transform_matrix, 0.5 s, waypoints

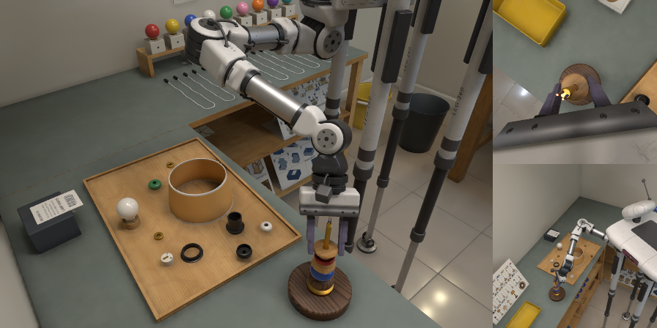R 367 537 153, 10 45 -89, 97 -23 -1, 48. Base. Camera 580 1016 762, -10 -78 -61, -99 14 -3
matrix: 0.205 0.973 0.101 0.367 0.862 -0.229 0.453 0.537 0.464 -0.006 -0.886 0.153; gripper: 0.048
base: 0.000 0.000 0.000

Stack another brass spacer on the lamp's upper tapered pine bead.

matrix: 0.206 0.973 0.101 0.368 0.862 -0.229 0.452 0.509 0.463 -0.006 -0.887 0.164; gripper: 0.059
base: -0.001 0.000 0.000
